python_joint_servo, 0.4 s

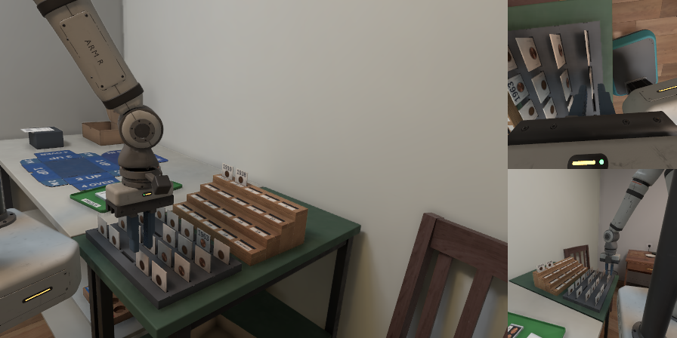R joints -55 11 139 0 30 68, 250 268 900, 0 -1 -100, -23 -97 1, 17. Torso joints 472. Base. Camera 733 -137 1238, -50 82 -28, 84 54 8
arm.servo_j([-0.956, 0.199, 2.431, -0.007, 0.518, 1.194])
arm.gripper.move(0.017)
torso.move(0.472)
base.move(0.000, 0.000, 0.000)

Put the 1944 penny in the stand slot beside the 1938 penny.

arm.servo_j([-0.953, 0.266, 2.435, -0.009, 0.448, 1.194])
